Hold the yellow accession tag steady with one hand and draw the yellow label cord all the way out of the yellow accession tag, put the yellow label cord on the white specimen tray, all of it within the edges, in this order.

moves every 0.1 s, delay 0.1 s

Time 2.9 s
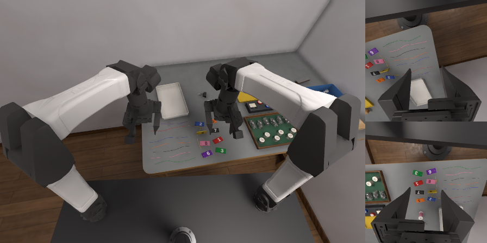C558 R538632319499600500400499494075 L467632318501600500400501495075

hold
R498501504500504501500 L507501504500500498500
R495504509499509502500 L517503509501500495500
R492506516499516504500 L528506516502500492500
R489509524498522505495 L539509523503500489491
R488512531498528506500 L549513529503501487500
R488513536498532507494 L555516532504502486492
R488515537498534507500 L558518534504502485500
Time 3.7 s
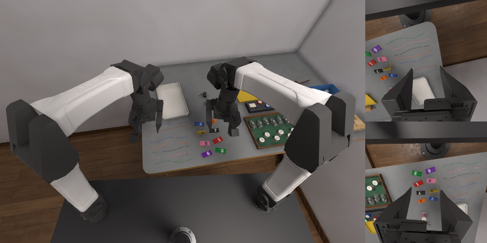C558 R538634322497600498400498506070 L472633321506600501400506496066

R489517536497535507495 L557518535504502485492
R490519535497536507500 L557519534504502484500
R490521534496536507496 L556520534504502484493
R490523532496536507500 L556521533504503484500
R489525531496537507495 L556522532503503484492
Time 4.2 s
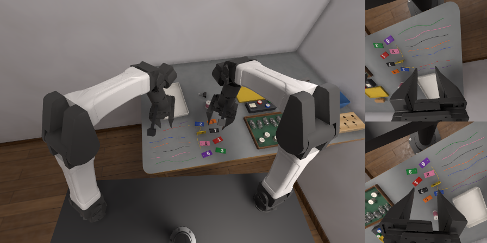C558 R536639331492600496408494539056 L487639331518598504402519499043

R489527530496537507500 L556523532503503484500
R489529528496537507496 L556523531503503484493
R490533525495537507500 L556525531504503484500
R491535522494537507497 L555526530504503484494
R491536520495537507500 L555528529504503484500
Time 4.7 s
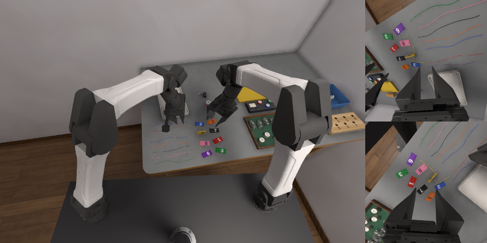C558 R534646340485599497428491568047 L502646340532595506405532503028

R491535519495536507500 L554531528504503485500
R491534516496535507500 L551534525504503485500
R491534513496534506500 L546536521503503486500
R492533509496531506500 L539538515502503488500
R493530505495527505500 L531538510501503489500
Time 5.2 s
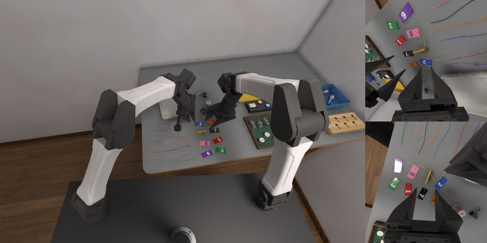C558 R532656344480598499456492589044 L516656348544589508410543507022

R495526502495522504500 L524535506500502491500
R496522499 L517531502499502494500
R497517498496512503500 L512526499
R498513497497508502500
L505518494497501499500
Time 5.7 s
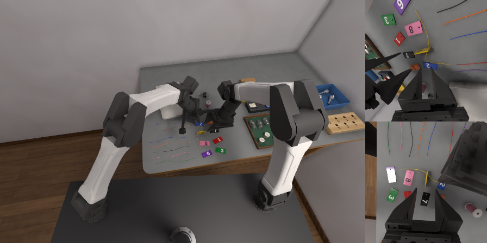C558 R531663344477597500476495597044 L522665351551586509414550510022

hold
L503515493
R498509499 L504515493497500499500
R496513500499502502497 L508516494498500499500
R495520500 L511517495499500498500
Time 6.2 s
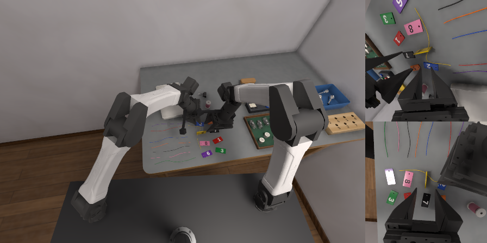C558 R531664344476597500480495598044 L523666351552585509415551511022

R494528499499501502483 L515520496
R494534497 L516523496499500499500
R494536495 L516527496499499500500
R495533494498500501500 L514526498500499501500
R495528493497500501500 L512521501
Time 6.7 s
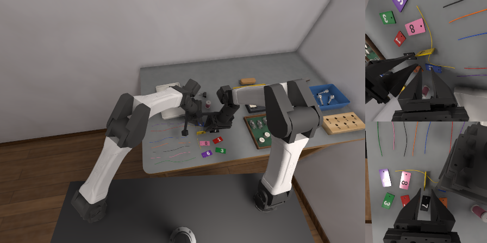C558 R530671344476597500480495598025 L526669351553584509415552511022

R495521494 L510515503
hold
hold
hold
R496507495498500501489 L507506504
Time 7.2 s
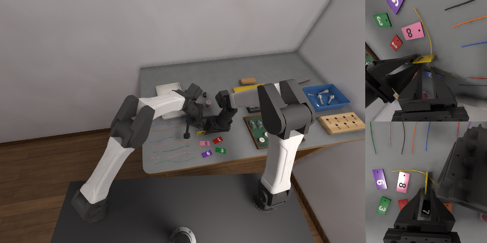C558 R530676344476597499480496598025 L528673350552585509415551510022

R497506495 L507507504
R497505496498500501485 L507509505501499500494
R498504496 L507510505
R499504496498500500500 L506512505501499500490
L506513504
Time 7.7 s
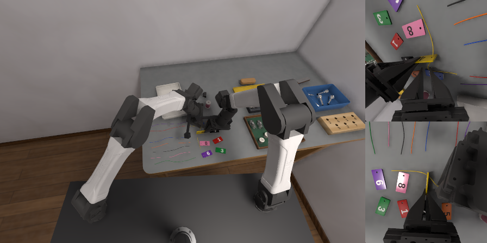C558 R530676344476597500480495598002 L528673351553584510415552511016

L505512504500500501490
L505511504
L505510504
L503508501
L499507498
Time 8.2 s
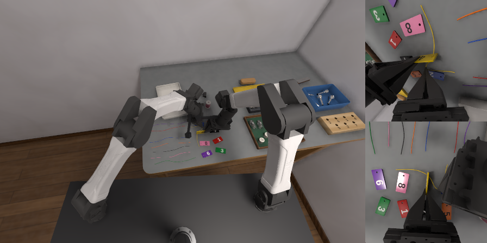C558 R530676344476597500480495598002 L530675352553584511415552511000

L494502497498501501500
L489496498498502501500
L486487507499501501500
L485477518502500500500
L484466535508496498500
L485455553517492495500
L484447562524489493500
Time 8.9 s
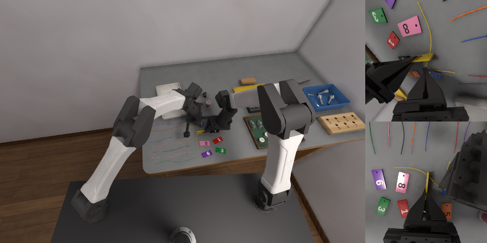C558 R530676344476597500480495598002 L526674354552585510414551510000

L483442563529487493500
L483440558532486492500
L484444550531486492500
L486454541526488493500
L487465532520490495500
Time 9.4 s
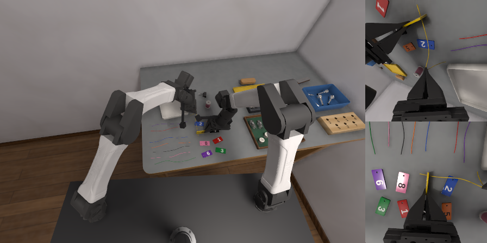C558 R530676344476597500480495598002 L520662369553578533416553512000

L491475524
hold
hold
hold
hold
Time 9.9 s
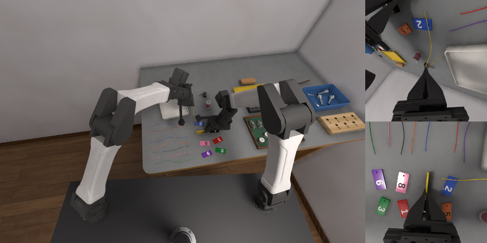C558 R530676344476597500480495598002 L517657375552571547416553513000

L498484506504498498500
hold
hold
hold
hold
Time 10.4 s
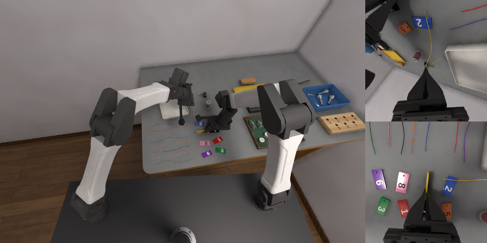C558 R530676344476597500480495598002 L517657376552570548416553514000

hold
R499504497498500500512 L493478500500499500500
R499504497498500500532 L489471497498501502500
R499504496 L483457496496502503500
R499504496498500500515 L477442499496503503500
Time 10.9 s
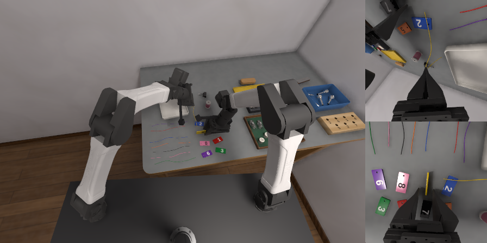C558 R530676344476597500480495598034 L516657375552572547416552513000

R499502497499500500500 L469428508498504501500
R500498498 L460422517501505500500
R502490495498499500500 L447431526503505499500
R506479492497499499500 L436449533504504499500
R510463490497498499500 L428477536504503500500
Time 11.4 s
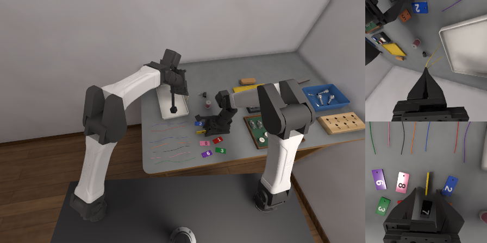C558 R530676344476597499480496598048 L506639381552572546415551514000

R514446491498497500500 L427505537504502500500
R521430493500496501500 L438536534503501501500
R531423494501496501500 L455563530502501501500
R542425491501496501500 L478586524500501502500
R550432485500496500500 L495604517496500502500
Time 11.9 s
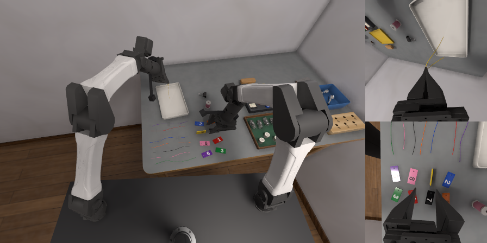C558 R536661342477597498479497598048 L483637394550569552415550515000

R554442481499496500500 L508604512494501502500
R554451481499497499500 L514592511493500502500
R549461486501498499500 L515571514
R542469491502500499500 L516549518498500501500
R530477495 L515528521
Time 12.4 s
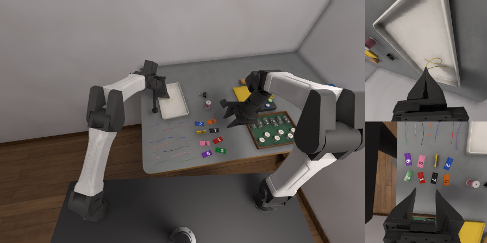C558 R553645339478597499480496598048 L483670397548575545413549510000

L512515519
hold
R505491500503498499500
R503491501
hold
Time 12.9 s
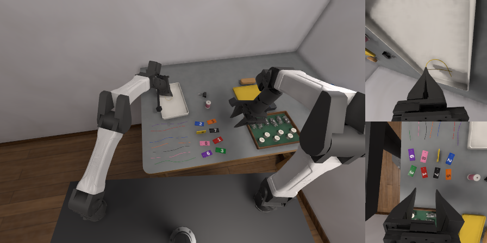C558 R558642338478597498480497598048 L486671403549572549414549513000

L501514495496499501520
L501509496
L501504497498499500500
L499496496499500500500
L497487495
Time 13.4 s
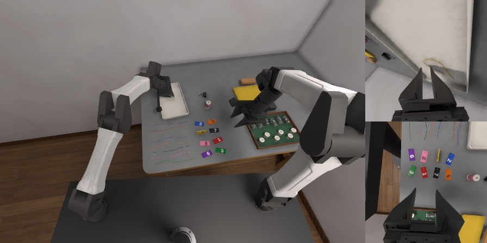C558 R558642338478597499480497598048 L486672403549573548414549512020

L493475491499501500500
L489461486
L486443482500502500500
L483426482502503499518
L482418484
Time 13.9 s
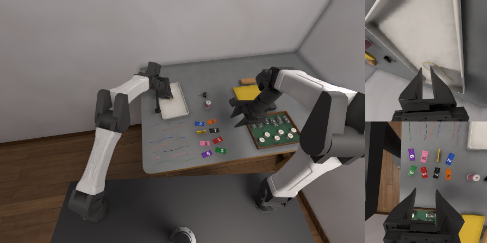C558 R558642338478597499480497598048 L484669399548576545413549510020

L480421484504502498528
L482433484
L485448483501501499500
L490467484
L494481486
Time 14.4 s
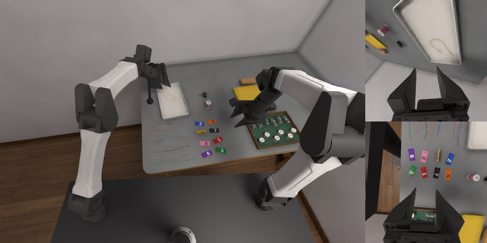C558 R558642338478597499480497598048 L479646397549572550414549514050

L496489488
hold
hold
hold
hold
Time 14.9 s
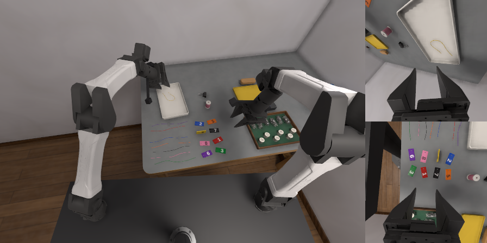C558 R558642338478597499480497598048 L478645394549573548414549513050

hold
hold
hold
hold
hold
